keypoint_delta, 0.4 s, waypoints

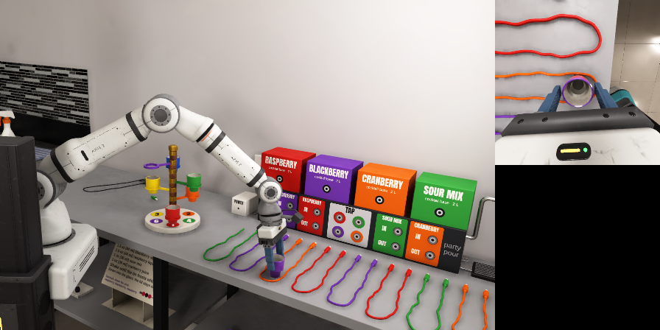R 115 610 1175, 16 99 -7, -44 0 -90, 65. Base. Camera 1518, 1 26 97, 100 -5 0

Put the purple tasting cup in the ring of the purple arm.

R500500500490501480509500519 B500500500
